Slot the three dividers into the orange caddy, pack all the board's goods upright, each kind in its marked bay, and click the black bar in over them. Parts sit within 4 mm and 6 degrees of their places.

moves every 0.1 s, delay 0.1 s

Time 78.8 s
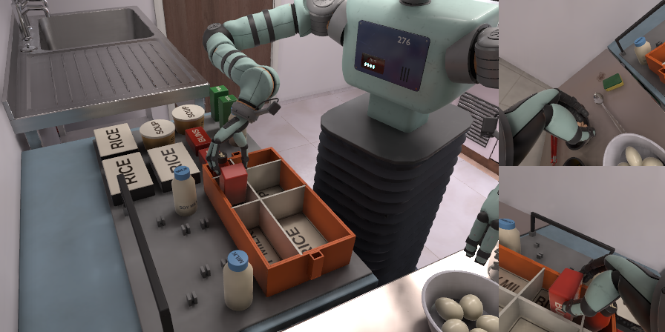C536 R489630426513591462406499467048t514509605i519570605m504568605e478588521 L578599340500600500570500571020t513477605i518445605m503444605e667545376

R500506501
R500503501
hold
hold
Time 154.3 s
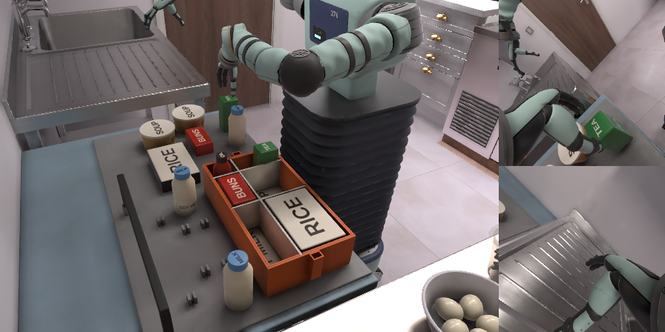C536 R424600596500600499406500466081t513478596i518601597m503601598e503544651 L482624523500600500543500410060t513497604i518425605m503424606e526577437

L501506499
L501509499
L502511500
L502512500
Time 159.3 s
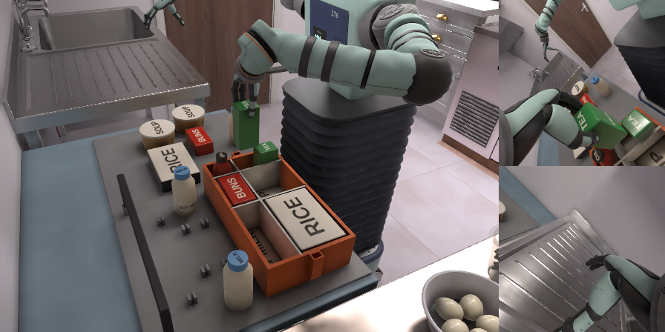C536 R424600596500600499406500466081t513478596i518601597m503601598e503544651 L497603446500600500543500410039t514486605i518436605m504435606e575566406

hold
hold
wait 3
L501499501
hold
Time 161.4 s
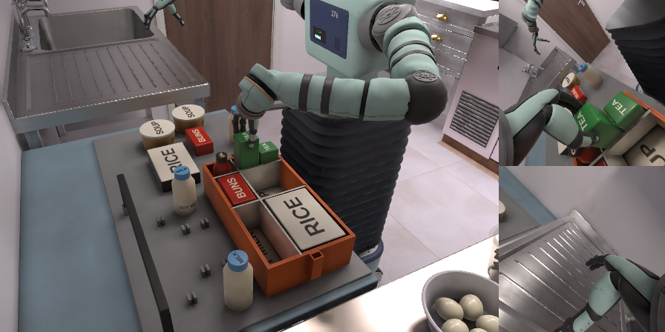C536 R424600596500600499406500466081t513478596i518601597m503601598e503544651 L497626446499600499543500410039t514486605i518436605m504435606e575577407

L501520500
L501514500
L501508501e498503501
L502504500e499500500
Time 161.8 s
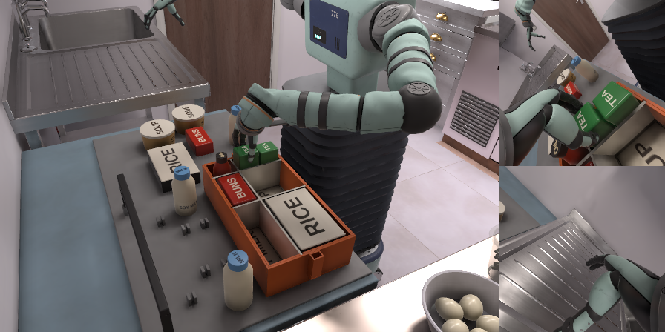C536 R424600596500600499406500466081t513478596i518601597m503601598e503544651 L497633446499600499543500410039t514486605i518436605m504435606e575581407

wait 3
L501500500t502481496i499512498m500508498
Lt501493499i499504499m500503499
Lt500501500i500499500m500499500
L501499500t500501500i500499500
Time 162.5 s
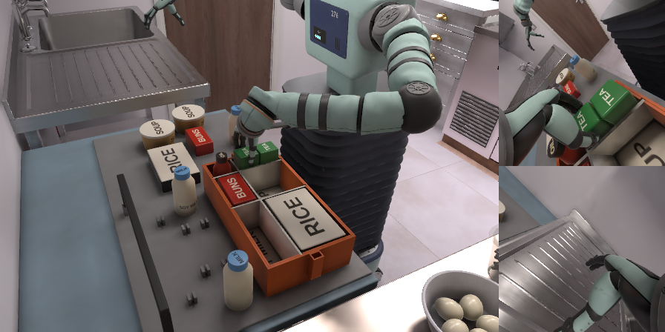C536 R424600596500600499406500466081t513478596i518601597m503601598e503544651 L497634446499600499543500410042t514488605i518434605m504434605e575581407

L501498500t500502500i501498500m500498500
L501497500t500502500i500498500m500498500
L501493500t500506500i500494500m500494500
L501488500t499507500i500493500m500493500
L501479501t499505500i500495500m500495500
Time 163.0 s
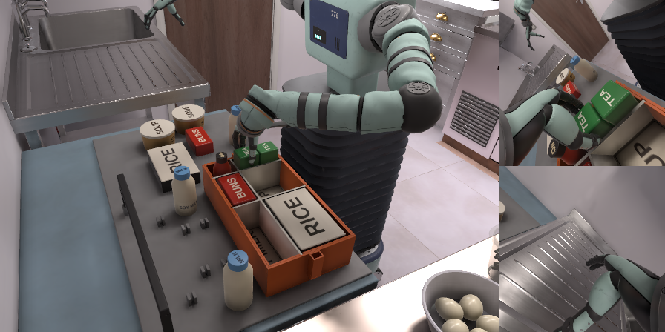C536 R424600596500600500406500466081t513478596i518601597m503601598e503544651 L497632446499600499543500410050t514492605i518430605m504430606e575579407

L501472503500499500500t499502500
L500472508500496500500
L499475514500493500500t500499500
L498480523501489500500
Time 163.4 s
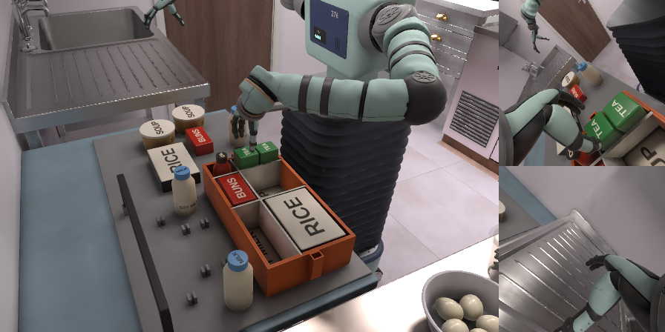C536 R424600596500600499406500466081t513478596i518601597m503601598e503544651 L496621449499600499547500412056t513495605i518427605m504427606e575574406

L498485530501485500500
L497491536500482500500
L496495541501480500500
L496497543501480500500
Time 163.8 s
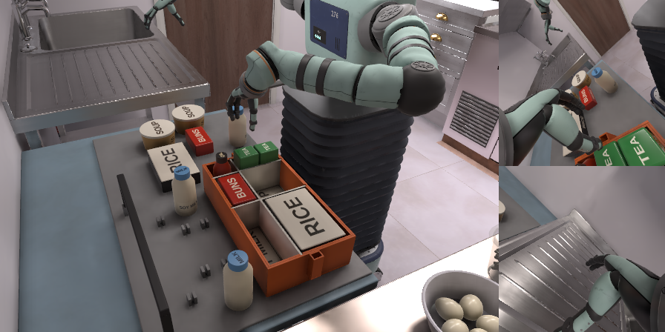C536 R424600596500600500406500466081t513478596i518601597m503601598e503544651 L495616463500600498567499426056t513495605i518427605m504427606e570570407

L496500543501480500500
L496502543501479501500
L496504542501479500500
L496506541501480500500
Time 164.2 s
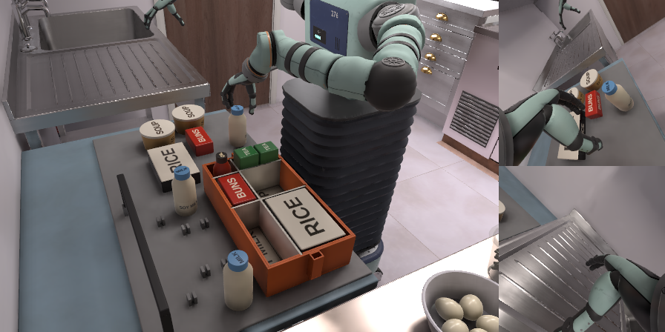C536 R424600596500600500406500466081t513478596i518601597m503601598e503544651 L492617482500600499587500450056t513495605i518427605m504427606e555572412

L496507539500480501500
L497506534500483501500
L498505527501487501500
L500503517501491500500
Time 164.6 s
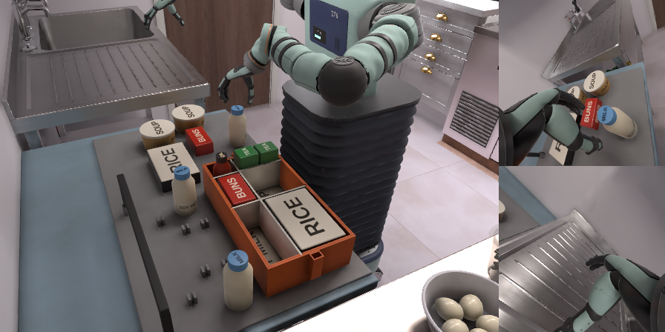C536 R424600596500600499406500466081t513478596i518601597m503601598e503544651 L490621498500600499597500475056t513495605i518427605m504427606e539575423

L501501509500495500500
L501500504
L502499501500499500500
hold
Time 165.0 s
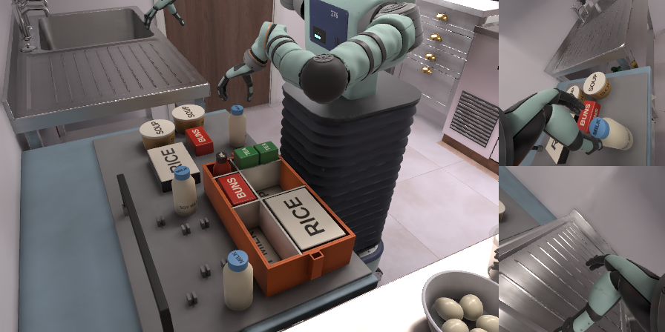C536 R424600596500600499406500466081t513478596i518601597m503601598e503544651 L490622502500600499598500482056t513495605i518427605m504427606e536575426

hold
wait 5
L501501499t500498500i499502500m499501500
L501504499t500490500i499507500m500504500
L502509499501500500500t500497500i500502500m500501500
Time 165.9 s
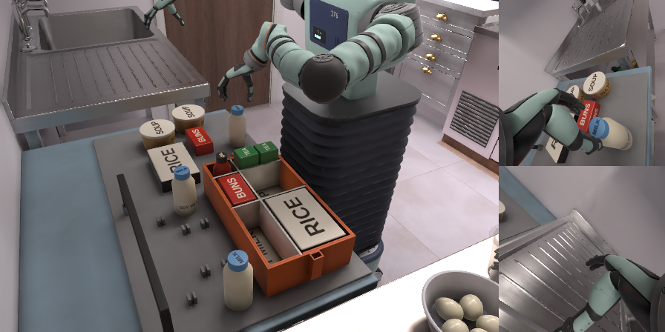C536 R424600596500600499406500466081t513478596i518601597m503601598e503544651 L490622502500600499598500482054t513494605i518428605m504427606e536576426

L502512499t500488499i500508500m500505499
L501513499t500504500i500498500m500500499
L501513499
L501510500t500507500m500498500
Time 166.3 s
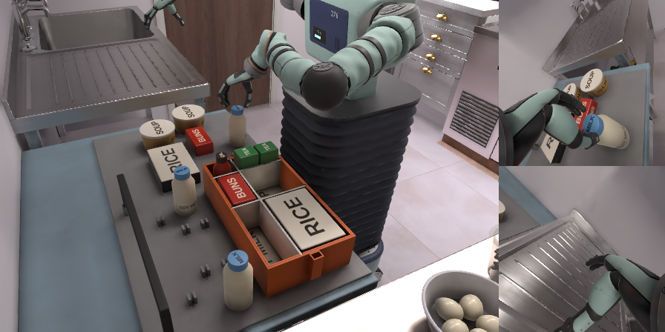C536 R424600596500600499406500466081t513478596i518601597m503601598e503544651 L490628501500600500598500482044t513488605i518432605m504430605e537581426

L502506500
hold
hold
hold
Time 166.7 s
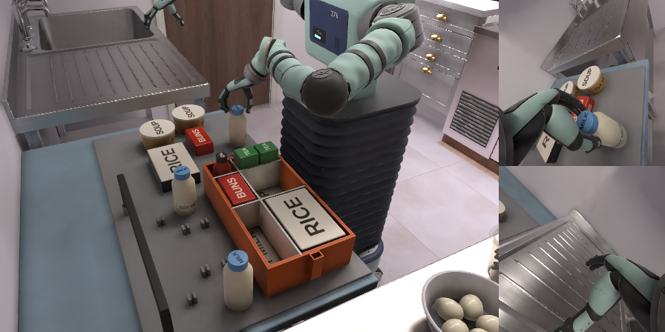C536 R424600596500600499406500466081t513478596i518601597m503601598e503544651 L490631501500600500598500482051t513493604i518429605m504429605e537582426

Lt500494500i500505500m500505500
hold
Li500505500
Lt500495500i500505500m500505500
Lt500496500i500505500
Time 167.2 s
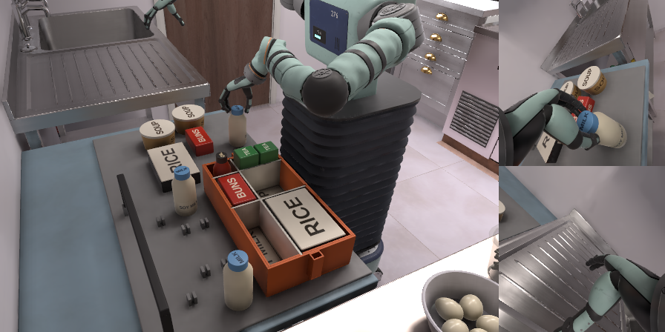C536 R424600596500600499406500466081t513478596i518601597m503601598e503544651 L490631501500600500598500482040t513487604i518435605m504434605e537582426

Lt500496500i500505500m500504500
Lt500496500i500505500m500504500
Lt500496500i500501500m500504500
Lt500501500m500504501
Lt499500500i500502500m500499501
Lt500493499i500507499m500501500
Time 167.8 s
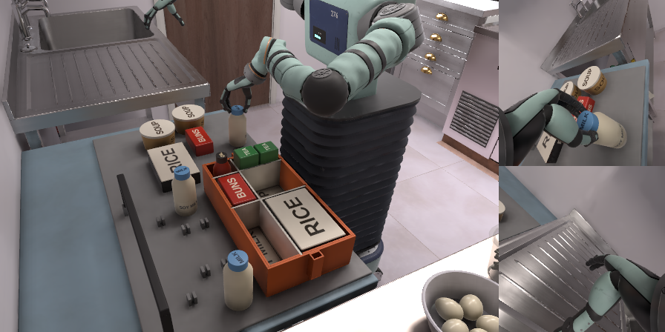C536 R424600596500600499406500466081t513478596i518601597m503601598e503544651 L490631502500600500598500482033t513484605i518438606m504440606e537582426

Lt501484496i500511497m500503498
Lt502479495i500514497m500506498
Lt501487497i499509498m500503499
L501495500m500503499
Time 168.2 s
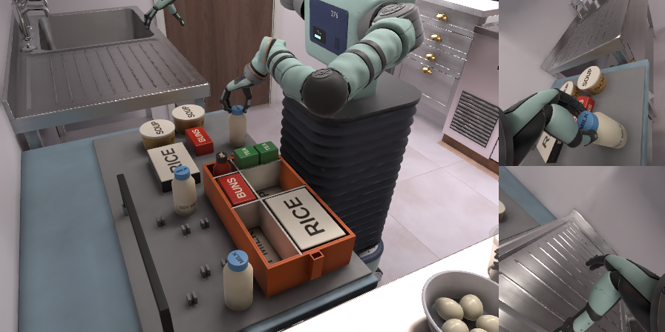C536 R424600596500600499406500466081t513478596i518601597m503601598e503544651 L490631502500600500598500482029t513482604i518440605m504440605e537582426

L501489500
L501478499
L501466498t502486497i500510498
L502459494t502485496i500512497m500504498
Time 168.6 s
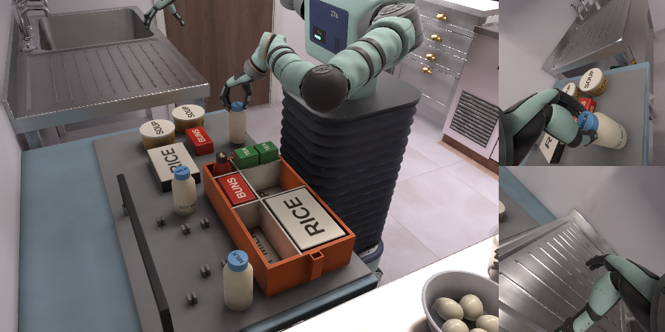C536 R424600596500600499406500466081t513478596i518601597m503601598e503544651 L490625501500600500598500482030t513482604i517440606m503440605e537576425

L503459488t502483496i500513497m500505499
L504464477500499500500t502482495
L505469466
L506474456500499500500m500505498
